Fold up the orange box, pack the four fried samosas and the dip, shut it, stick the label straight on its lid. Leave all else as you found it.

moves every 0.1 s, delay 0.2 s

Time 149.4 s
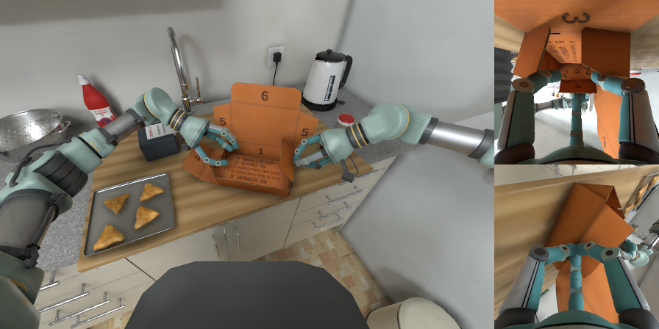C547 R533604351426566513435425512000t500492643i505501642m495501642e623555290 L483603361582553478496544590052t500534646i530483647m471483646e400576312 E500547

Rt500495502i505503503m495503503 L500497498496501501500t500515500i510494500m489494500
L500495497491503502500t500524500i515491500m485491501
Ri504502502 L500494498490504502500t500525499m487493500
Rt500507496i492495494m508496495 L500497498492504502500t500522499
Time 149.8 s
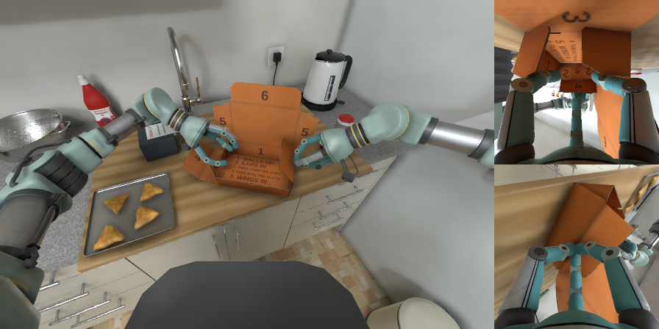C547 R533604351426566513435425512000t500490644i506502643m493502642e623555290 L483603360582552477496545589058t500536646i532481647m468481646e400576312 E500547

Rt500518490i479488484m520489485 L500499498494503501500t500516499
Rt500522486i473485477m526486478 L499501498495503501500
Rt500515491i481490486m518490486 L499501498496503501500
Rt500508496i489494493m511494493 L500502497496503501500t500507500
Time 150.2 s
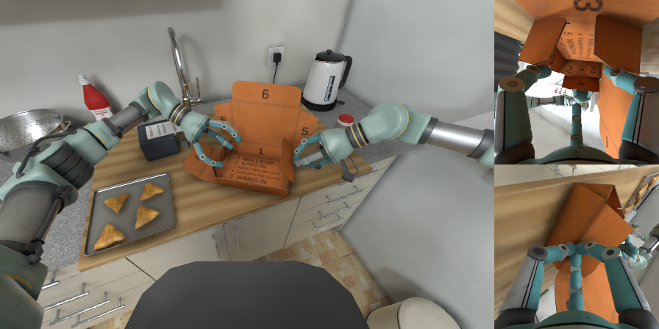C547 R533604352426566513435425512000t500491643i506501642m494501642e623555291 L483600360580552469499552585089t500555646i544474647m455474647e404573315 E500547

Rt500501499i497498498m503498498 L500502496497503500500t500505500
Rt500495502i505503503m495503503 L500502496t500504500
Rm495503503 L500501496499502499500t500502500
L500501496499502499500t500501500
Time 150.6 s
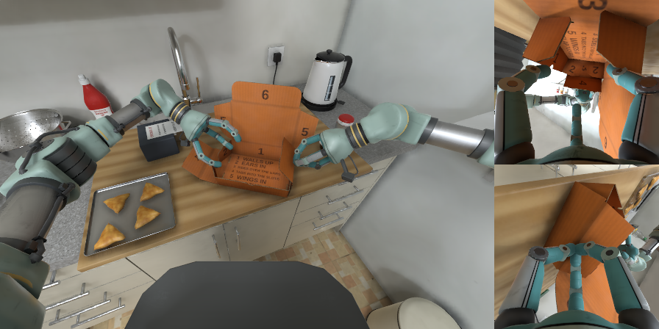C547 R533604351426566513435425512000t500491643i506501642m494501642e623555291 L483600359578552465501555584091t500558646i545474647m455474646e406571316 E500547

Rt500507497i491496495m508496496 Lt500500501
Rt500518490i479488484m520489485 Lt500499500
Rt500523486i473485477m526485478 L500500497499501500500t500498500
Rt500517489i478488482m521488482 Lt500498500
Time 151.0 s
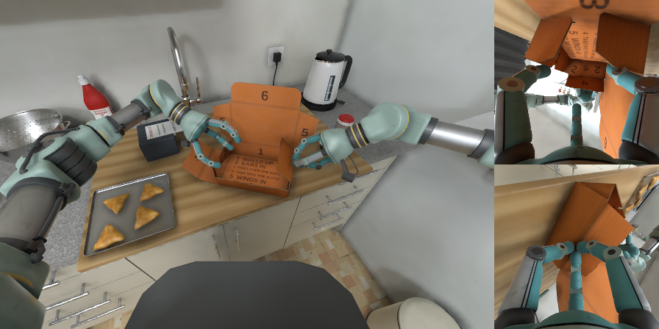C547 R533604351426566513435425512004t500488644i509503644m492503643e623555290 L483600358578551464503555584091t500558646i545474647m455474646e406571316 E500547

Rt500511493i485492489m514492489 Lt500497500
Rt500504497i493496495m507496495 Lt500497500
Rt500498500i501500500m499501500 Lt500497500
Rt500495502i505503503m494503503
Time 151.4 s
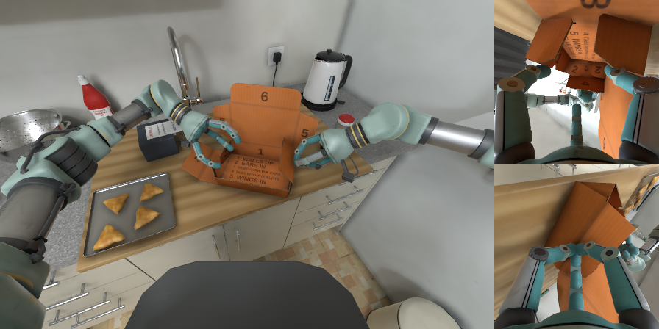C547 R533604351426566513435425512000t500492643i505501642m495501642e623555290 L483600358577551463504555583089t500555646i545474647m455474646e406571316 E500547

hold
Rt500501500i499500500m500500501 Lt500499500
Rt500512494i486492490m514492491
Rt500522486i474486478m525486479
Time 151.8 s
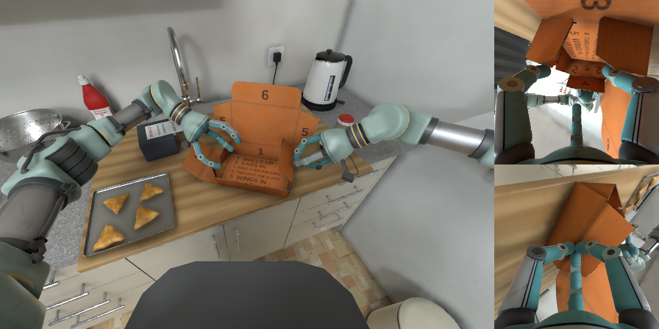C547 R533604351426566513435425512005t500487645i509503644m491503643e623555290 L483600358577551463504555583087t500552646i545474647m455474646e406571316 E500547

Rt500520487i476487479m524487479
Rt500513492i484491487m516491487
Rt500506496i491495494m509495494 Lt500500501
Rt500499500i499499500m501500500
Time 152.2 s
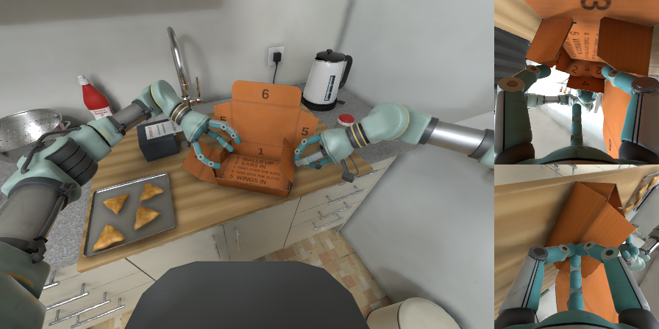C547 R533604351426566513435425512000t500492643i505501641m495501641e623555290 L483600358577551462504555583087t500551646i545474647m455474646e406571316 E500547

Rt500494502i506503503m494503503 Lt500501501
Lt500501500
Rt500497501
Rt500507497i492496496m507497496
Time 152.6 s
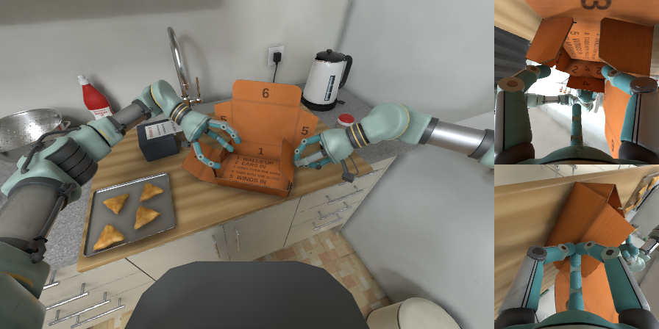C547 R533604351426566513435425512001t500489644i507502643m493502642e623555290 L483600358577551463504555583087t500551647i545474647m455474646e406571316 E500547

Rt500518490i479489485m519490486
Rt500523486i472485477m527486478 Lt500501499
Rt500518489i478488481m522488482
Rt500511494i485492489m515492490
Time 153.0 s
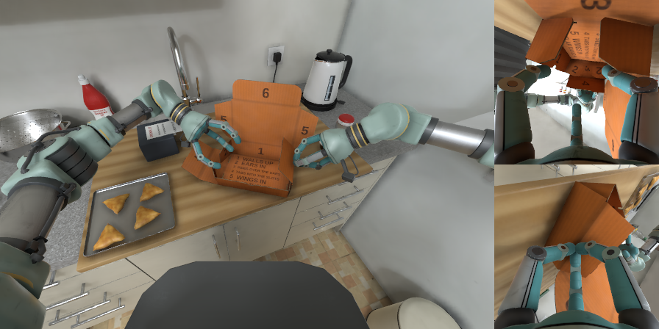C547 R533604351426566513435425512000t500491643i506501642m494501641e623555290 L483600358577551463504555583087t500551647i545474647m455474646e406571316 E500547

Rt500505497i492496495m507496496
Rt500498500i501500500m499500500 Lt500502500
Rt500494502i505503503m494503503
hold
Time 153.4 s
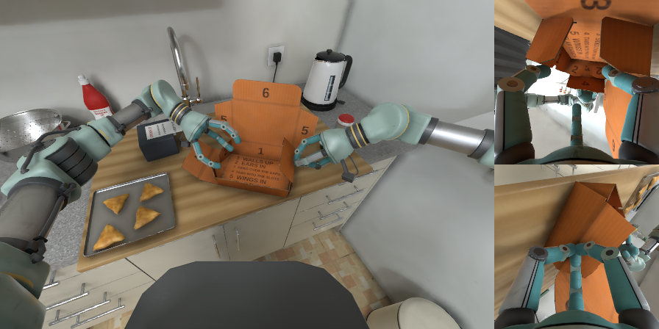C547 R533604351426566513435425512000t500491643i506501642m494501642e623555290 L483600358577551463504555583087t500552646i545474647m455474646e406571316 E500547

Rt500499501i501501501m499501501
Rt500512494i487493491m513493492
Rt500522487i476486480m524487481
Rt500521486i475486478m525487479 Lt500501501
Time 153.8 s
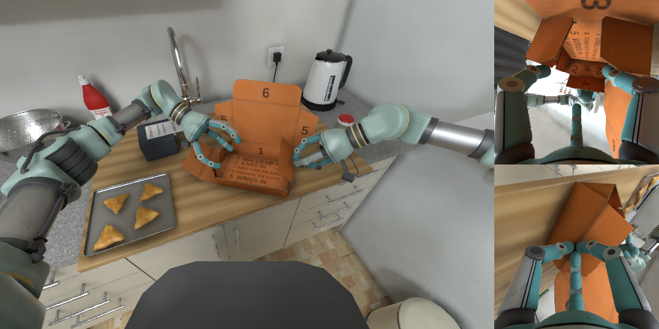C547 R533604351426566513435425512006t500486645i509503644m490503643e623555290 L483600358577551463504555583087t500552646i545474647m455474646e406571316 E500547

Rt500514492i483491487m517491487
Rt500507496i490495494m509495494
Rt500501500i498499499m502499499
Rt500495502i506503503m494503503
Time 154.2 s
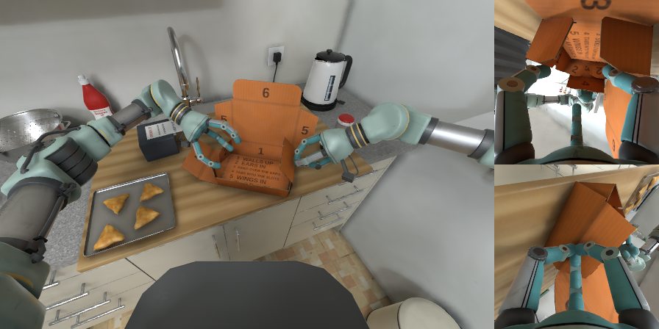C547 R533604351426566513435425512000t500491642i505501641m495501641e623555290 L483600358577551463504555583087t500552647i545474647m455474646e406571316 E500547

Rt500495502
hold
Rt500507497i492496495m508496496 Lt500501499
Rt500518490i479489485m520489486
